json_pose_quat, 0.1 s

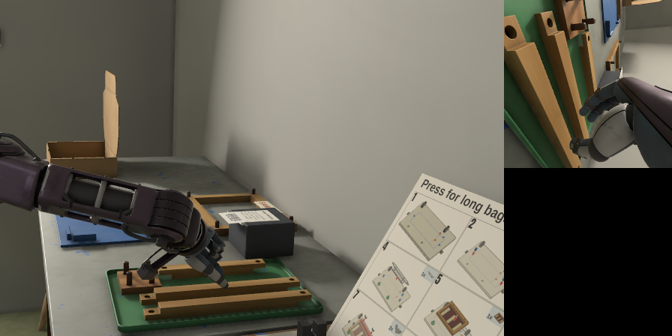R 515 -541 65, 63 -18 -75, 28 96 0, 29, tips 12 19 104, 20 60 105, 5 60 105, -8 34 56, -18 32 50. Base. Camera -7 -1376 474, 56 80 -22, 83 -56 5
{"arm": {"position": [0.515, -0.541, 0.065], "rotation": [0.348, 0.129, 0.927, -0.051], "gripper": 0.029, "thumb": [0.012, 0.019, 0.104], "index": [0.020, 0.060, 0.105], "middle": [0.005, 0.060, 0.105], "ring": [-0.008, 0.034, 0.056], "little": [-0.018, 0.032, 0.050]}, "base": [0.000, 0.000, 0.000]}

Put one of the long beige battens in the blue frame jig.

{"arm": {"position": [0.526, -0.541, 0.045], "rotation": [0.348, 0.134, 0.926, -0.052], "index": [0.020, 0.059, 0.105]}}
